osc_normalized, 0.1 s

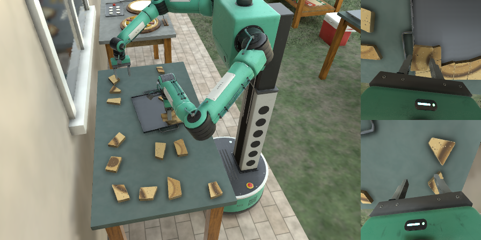R 660 -316 67, 0 1 -100, 99 15 0, 71. L 438 113 68, 0 0 -100, -2 -100 0, 47. Base. Camera 577 1217 1039, -13 -73 -67, -98 19 -1

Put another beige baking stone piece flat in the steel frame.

[0.092, -0.082, -0.018, -0.004, 0.006, 0.132, -0.29, 0.019, -0.135, -0.009, 0.003, -0.005, 0.128, 0.31, 0.000, 0.000, 0.000]
